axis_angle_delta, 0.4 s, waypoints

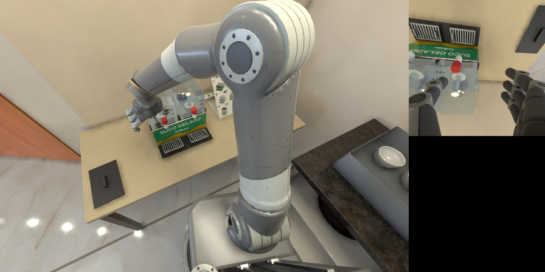R 554 321 329, 36 19 -91, -36 93 5, 123, tips 0 -77 176, 30 70 178, 0 70 178, -30 70 178. Base. Camera 10 147 921, 56 -8 -82, -15 -99 0

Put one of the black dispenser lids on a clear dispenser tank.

position: -4.0 8.5 -4.0; rotation: -0.37 0.93 -0.01 6.7; gripper: 9.4; thumb: 0.0 1.3 0.0; index: 0.0 -1.9 0.0; middle: 0.0 -1.9 0.0; ring: 0.0 -1.9 0.0
base: 0.0 0.0 0.0
